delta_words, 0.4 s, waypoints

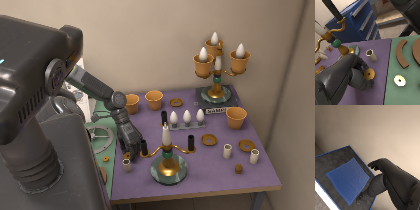R 306 300 -105, 0 100 0, 93 0 37, 96, tips 15 -12 123, 21 106 124, 4 106 125, -13 107 122, -28 104 102. L -182 794 685, -13 98 -11, -66 0 75, 20, tips 15 -22 124, 15 -72 126, 7 -43 73, -10 -41 65, -21 -39 58. Base. Camera 811, -5 62 78, 100 8 0

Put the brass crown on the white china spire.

R right 0 L up 10 close 16t500493499i501508498m500500496r500500496l500500496 B500500500
